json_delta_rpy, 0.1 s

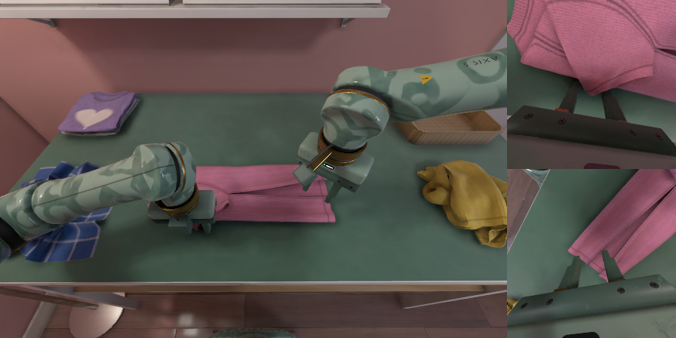R 413 -135 88, 1 0 -100, 57 82 1, 39. L 366 127 12, 1 0 -100, 1 -100 0, 41. Base. Head 0 52. Camera 179 0 457, 62 0 -78, 0 -100 0

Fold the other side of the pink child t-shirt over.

{"left": {"grip": 0.34}}
